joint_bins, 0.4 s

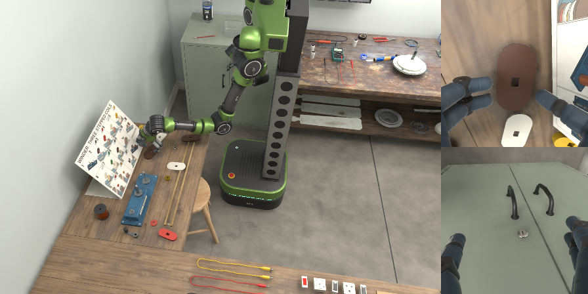R joints 53 -16 110 -38 -94 -52, 216 -531 680, 17 -37 -91, 98 12 13, 126, tips 0 -75 146, 12 74 147, -12 74 147. L joints 29 15 99 27 -81 141, 561 426 811, 3 -1 -100, 97 -23 3, 50, tips 0 34 131, 12 -33 132, -12 -33 132. Torso joints 540. Base. Camera -21 1511 2175, 12 -64 -76, -99 -17 -1

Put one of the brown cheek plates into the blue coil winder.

128 128 128 128 128 128 255 128 128 128 128 128 128 128 128 128 128 125 120 129 138 123 101 128 128 128 128 128 128 128 128 128 128 128 128 128
